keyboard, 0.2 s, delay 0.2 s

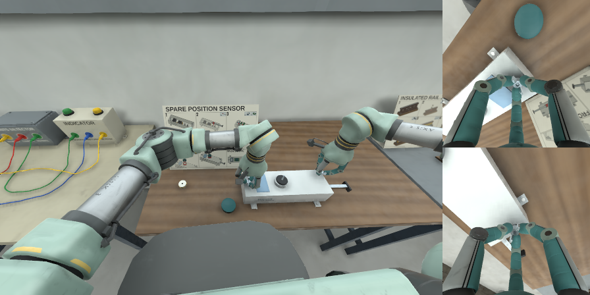R 410 500 350, 0 100 0, 87 0 49, 11, tips 0 -16 146, 11 5 145, -12 6 145. L 109 510 307, 0 100 0, -99 0 14, 12, tips 0 15 146, 11 -6 145, -12 -6 145. Base. Head -6 46. Camera 598, 0 72 69, 100 0 0

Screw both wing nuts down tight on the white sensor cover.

R> f4 w1 x11 L> x12
